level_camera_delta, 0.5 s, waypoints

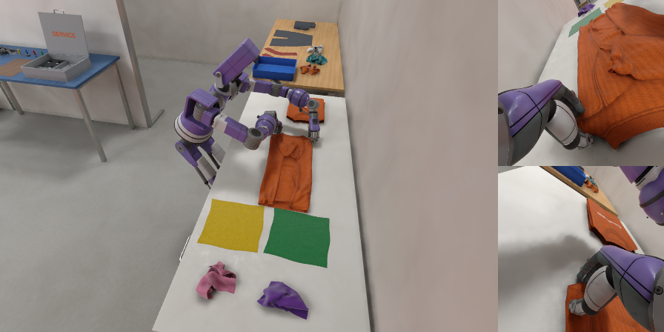R 192 1136 1646, 0 100 0, 54 0 84, 41, tips 15 19 124, 21 75 126, 4 75 126, -13 76 122. L 436 1137 1601, -1 100 0, -12 0 99, 42, tips 15 -19 125, 21 -76 125, 4 -75 125, -13 -76 121. Base. Camera 1956, 1 66 75, 100 -2 0

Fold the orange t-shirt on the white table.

R500505500500500500501t500500500i500500500m500501499r500500500 L499504500501500500501t500500500i500500500m500501500r500500500 B500500500
